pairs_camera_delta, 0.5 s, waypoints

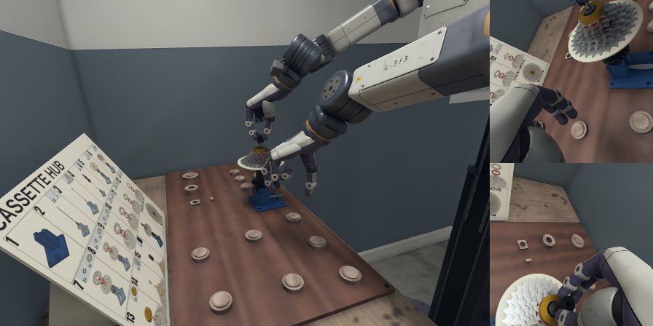R 43 -78 696, 3 94 35, -85 -16 50, 12, tips 16 33 125, 24 59 126, 7 61 126, -10 41 61, -21 40 55. L 102 54 561, 5 94 34, 85 14 -51, 61, tips 15 -8 124, 24 -85 125, 6 -85 125, -10 -40 66, -21 -39 60. Base. Camera 1210, -5 -94 -34

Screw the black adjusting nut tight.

R: position x=+0 y=+0 z=+0 rotation rx=-0.1 ry=-1.4 rz=-0.5 grip=+3 thumb thumb_x=+0 thumb_y=-2 thumb_z=+0 index index_x=+0 index_y=+2 index_z=+0 middle middle_x=+0 middle_y=+2 middle_z=+0 ring ring_x=+0 ring_y=+0 ring_z=+0 little little_x=+0 little_y=+0 little_z=+0 | L: position x=+0 y=+0 z=-1 grip=+1 thumb thumb_x=+0 thumb_y=+1 thumb_z=+0 index index_x=+0 index_y=+0 index_z=+0 middle middle_x=+0 middle_y=+0 middle_z=+0 ring ring_x=+0 ring_y=+0 ring_z=-1 little little_x=+0 little_y=+0 little_z=+0 | base forward=+0 left=+0 turn_left=+0.0
